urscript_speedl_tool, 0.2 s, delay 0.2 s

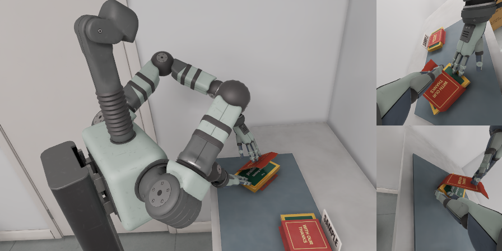R 59 775 728, -6 100 -3, 78 6 63, 42, tips 58 73 73, 29 123 78, 5 134 79, -19 125 78. L 129 681 859, -15 98 15, -69 -21 69, 22, tips 58 -74 73, 27 -108 94, 5 -110 102, -17 -108 95. Base. Camera 799, -6 53 85, 99 11 0

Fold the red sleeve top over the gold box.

speedl(in_tool([-0.003, 0.000, 0.000, 0.00, 0.00, 0.00]), a=5) # right
rq_move(170) # right
set_thumb([0.000, 0.000, 0.000]) # right
set_index([0.000, 0.000, 0.000]) # right
set_middle([0.001, -0.004, 0.005]) # right
set_ring([0.000, 0.000, 0.000]) # right
speedl(in_tool([-0.035, -0.102, 0.044, -0.25, -0.01, -0.01]), a=5) # left
rq_move(219) # left
set_thumb([0.000, 0.000, 0.000]) # left
set_index([-0.003, 0.027, 0.013]) # left
set_middle([0.004, 0.028, 0.006]) # left
set_ring([0.003, 0.039, 0.019]) # left
set_base([0.000, 0.000, 0.00])
